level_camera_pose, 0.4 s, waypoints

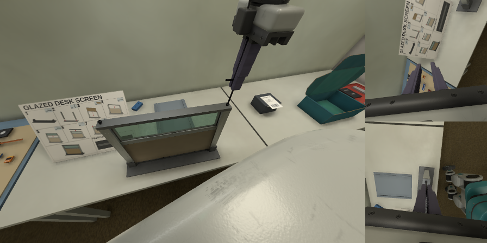R 149 194 301, 0 100 1, 16 1 -99, 4. L -506 226 74, -19 76 62, 54 62 -58, 27. Base. Head -28 50. Camera 584, 0 77 64, 100 0 0
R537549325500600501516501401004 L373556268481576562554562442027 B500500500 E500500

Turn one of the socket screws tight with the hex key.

R537547325500600501518501402000 L374556269 E501500
